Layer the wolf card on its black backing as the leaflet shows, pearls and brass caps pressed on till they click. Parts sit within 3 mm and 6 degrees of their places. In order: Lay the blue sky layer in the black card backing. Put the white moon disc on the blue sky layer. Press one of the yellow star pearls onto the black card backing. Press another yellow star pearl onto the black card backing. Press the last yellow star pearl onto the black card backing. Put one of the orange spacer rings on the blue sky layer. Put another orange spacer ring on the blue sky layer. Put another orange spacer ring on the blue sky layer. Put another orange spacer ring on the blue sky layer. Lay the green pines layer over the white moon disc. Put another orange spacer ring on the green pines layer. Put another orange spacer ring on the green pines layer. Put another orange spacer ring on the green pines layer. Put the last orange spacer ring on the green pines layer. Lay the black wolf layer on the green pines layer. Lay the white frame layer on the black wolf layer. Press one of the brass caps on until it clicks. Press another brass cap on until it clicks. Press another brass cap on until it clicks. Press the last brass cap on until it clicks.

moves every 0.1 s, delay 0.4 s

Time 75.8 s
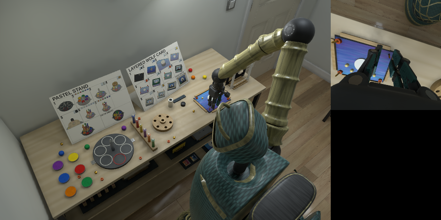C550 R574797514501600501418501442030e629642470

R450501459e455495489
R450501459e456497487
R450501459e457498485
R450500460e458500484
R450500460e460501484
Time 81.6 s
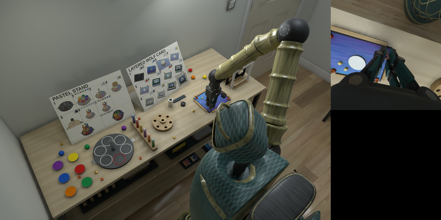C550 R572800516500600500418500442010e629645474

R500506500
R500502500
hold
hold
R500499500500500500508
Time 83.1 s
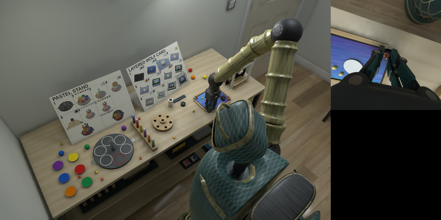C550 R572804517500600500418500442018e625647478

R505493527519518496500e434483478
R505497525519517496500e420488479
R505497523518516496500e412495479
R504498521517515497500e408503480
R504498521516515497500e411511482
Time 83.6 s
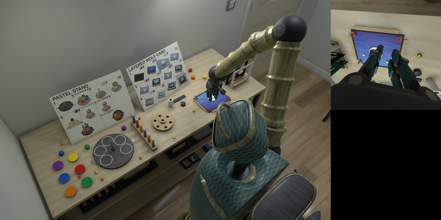C550 R574789527507597524407515466024e618635462

R505498521516516496500e425516488
R505497522517516496500e447518498
R505497523518516496500e457519504
R505497527521518496500e455525508
R506497531524521495500e450533512
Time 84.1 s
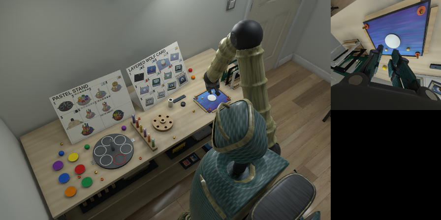C550 R577787539524584549403526502024e575634452

R506497533525523495500e448540515
R507497533525523495500e451544517
R508496532525522494500e458546520
R509497530524522494500
R512500528519518496500
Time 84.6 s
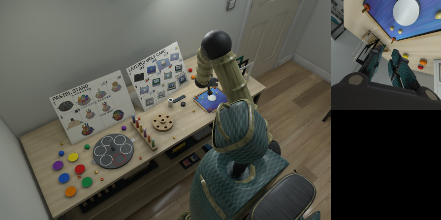C550 R580785554549560564414523545024e549647454

R515503524513512497500
R515503517508507498500
R512503510e501512513
R507502505e502505508
Re500502503
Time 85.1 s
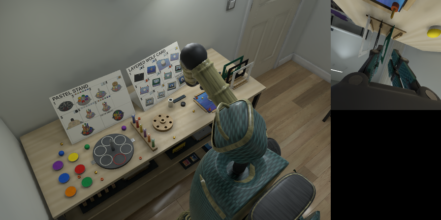C550 R584784570575532558437504578024e531669465

R500500500
hold
hold
R504501502
R508503506
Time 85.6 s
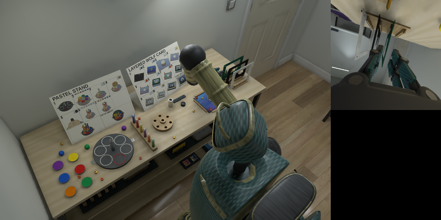C550 R589785575579527556442500582024e530675471

R513505510
R517506512e508508514
R515504510e508506512
R509502506e504504507
R505501503e502503504
R503501501e501502503
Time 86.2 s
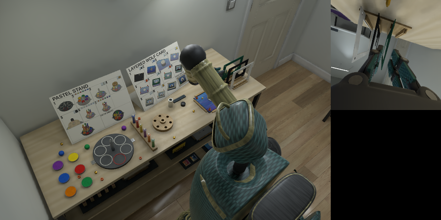C550 R592786578579527556442500582024e531676474

R502500501e501501502
Re500501501
hold
R500499499500500499476
hold
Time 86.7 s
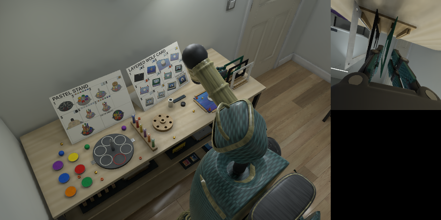C550 R598788582579527556442500582024e533678478

hold
hold
hold
hold
hold
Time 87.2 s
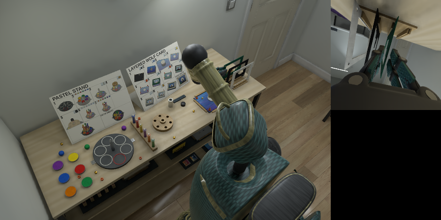C550 R598788582579526556442500582008e533679478

hold
R499492500
R498484499
R492478494e504483487
R483478488e500481481
R469484479e490485475
R456492470e482490471
R450496465e480492469
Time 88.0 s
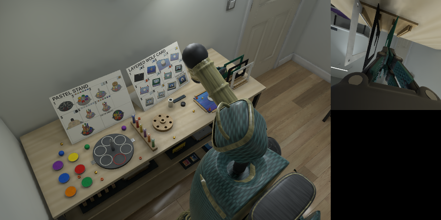C550 R597785582579526556442501582001e534676476

R449496465e491488475
R452497464496500498500e503484483
R456499465490499495500e512482492
R469501470482498491500e522483504
R483503475474497487500e522488510
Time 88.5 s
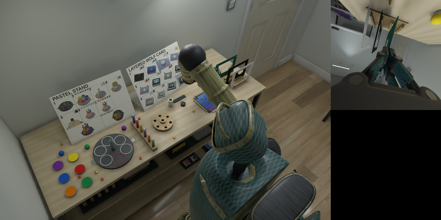C550 R579777569579526556442500581001e528669462

R493504480470496485500e518492510
R497504482469495484500e515496511
R498504482469495484500e513498511
R498504483470496484500e511500512
R498504483469496484500e507502510
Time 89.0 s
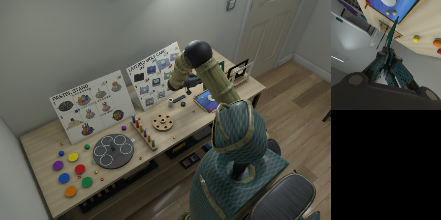C550 R560777551580529552441529576001e535660459

R498504483469496484500e500504504
R498504482470495484500e499505505
R498504483472495485500e502505509
R499507486476497487500e502508512
R500511489481498490500
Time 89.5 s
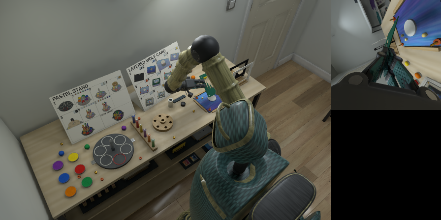C550 R558779541585531542453580537001e541658464

R499512494489498494500
R499511497496499497500
R500507499499500499500
R500502500
hold
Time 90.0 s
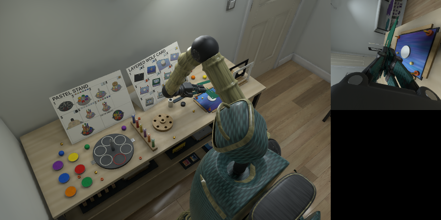C550 R558783533590527534475596490001e541662468

hold
hold
R500507500
R500513500
R500515500e496511509
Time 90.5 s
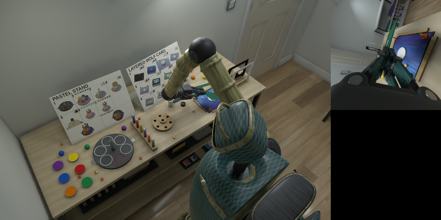C550 R557786532590526534478597486001e539665470

R499514500
R500512499
R500510499
R500509500
R500509500
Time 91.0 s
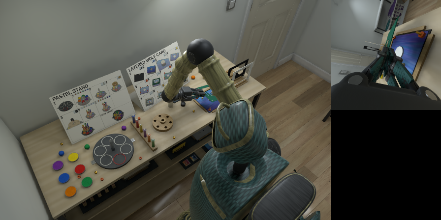C550 R557791532591525534478597486001e538668472

hold
R500501500
hold
hold
R500504499498500503510
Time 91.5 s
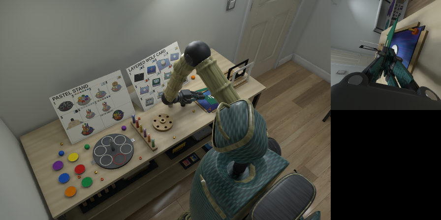C550 R557797532591525534478597486001e535673474

R499507499495500506508
R499509499495500508500e519494510
R498511498495500508500e519495511
R497511497495500507500e516496509
R496508497495500507500
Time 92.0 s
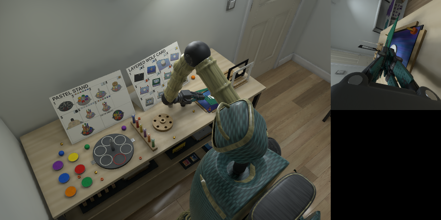C550 R557797532590526534477596486002e536672475

R494505496496500506500
R493502495497500505500
R492497494498500503500
R491491493
R491490493
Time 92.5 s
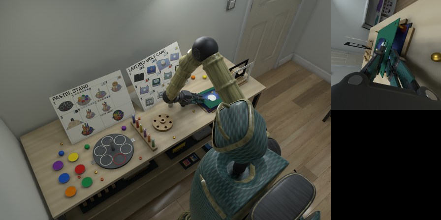C550 R556803531585543530463590476014e545670480

R492492494
R495495497
hold
hold
hold
